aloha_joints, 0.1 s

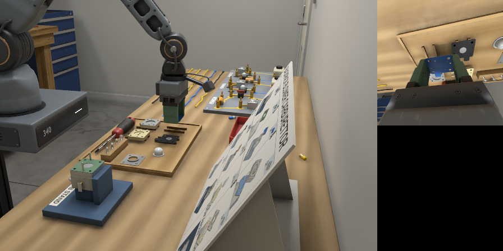R joints -12 32 109 0 38 15, 487 89 886, 0 0 -100, -6 -100 0, 52. Torso joints 504. Base. Camera 707 -833 1221, -18 92 -36, 98 20 1
[-0.204, 0.561, 1.906, -0.001, 0.671, 0.266, 0.55, 0.504, 0.000, 0.000, 0.000]

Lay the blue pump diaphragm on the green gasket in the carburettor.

[-0.077, 0.484, 1.992, -0.002, 0.663, 0.141, 0.54, 0.504, 0.000, 0.000, 0.000]
